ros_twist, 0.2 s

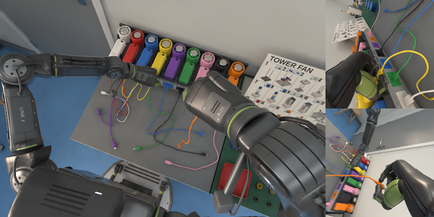R 345 -171 545, 52 -10 -85, 21 98 1, 1, tips 19 36 107, 18 58 108, 7 45 63, -10 43 56, -22 42 51. L 551 56 93, 53 -2 -85, 7 100 2, 0, tips 23 -37 105, 18 -59 109, 7 -45 62, -10 -43 56, -22 -42 51. Base. Camera 167 -133 951, 30 10 -95, 35 -94 1

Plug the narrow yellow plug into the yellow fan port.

right_twist: {linear: {x: 0.000, y: 0.000, z: 0.000}, angular: {x: 0.00, y: 0.00, z: 0.00}}
right_gripper: {position: 0.001}
right_thumb: {thumb_x: 0.000, thumb_y: 0.000, thumb_z: 0.000}
right_index: {index_x: 0.000, index_y: 0.000, index_z: 0.000}
right_middle: {middle_x: 0.000, middle_y: 0.000, middle_z: 0.000}
right_ring: {ring_x: 0.000, ring_y: 0.000, ring_z: 0.000}
right_little: {little_x: 0.000, little_y: 0.000, little_z: 0.000}
left_twist: {linear: {x: -0.075, y: -0.012, z: -0.031}, angular: {x: -0.01, y: 0.03, z: -0.20}}
left_gripper: {position: 0.000}
left_thumb: {thumb_x: 0.000, thumb_y: 0.000, thumb_z: 0.000}
left_index: {index_x: 0.000, index_y: 0.000, index_z: 0.000}
left_middle: {middle_x: 0.000, middle_y: 0.000, middle_z: 0.000}
left_ring: {ring_x: 0.000, ring_y: 0.000, ring_z: 0.000}
left_little: {little_x: 0.000, little_y: 0.000, little_z: 0.000}
cmd_vel: {linear: {x: 0.000, y: 0.000}, angular: {z: 0.00}}
